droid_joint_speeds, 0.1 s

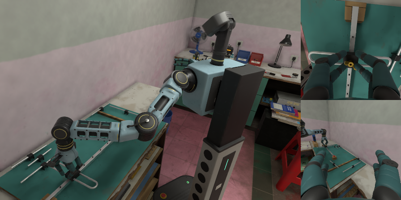R joints 4 50 -2 133 118 -51 34, 385 -79 368, 19 98 -7, 98 -18 12, 112, tips 19 -66 131, 19 66 131, -19 66 131, -19 -66 131. L joints -50 51 71 66 -118 93 -25, 93 741 104, 0 0 -100, 82 57 0, 18, tips 19 17 131, 19 -17 131, -19 -17 131, -19 17 131. Torso joints 702. Base. Camera -584 862 804, 71 -53 -47, -56 -83 9

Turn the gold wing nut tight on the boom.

[0.00, 0.00, 0.00, 0.00, 0.00, 0.00, 0.00, 0.00, 0.000, 0.000, 0.000, 0.000, 0.000, 0.000, 0.000, 0.000, 0.000, 0.000, 0.000, 0.000, -0.15, 0.12, -0.14, 0.02, 0.18, -0.13, -2.08, 0.84, 0.000, 0.000, 0.000, 0.000, 0.000, 0.000, 0.000, 0.000, 0.000, 0.000, 0.000, 0.000, 0.000, 0.000, 0.000, 0.00]
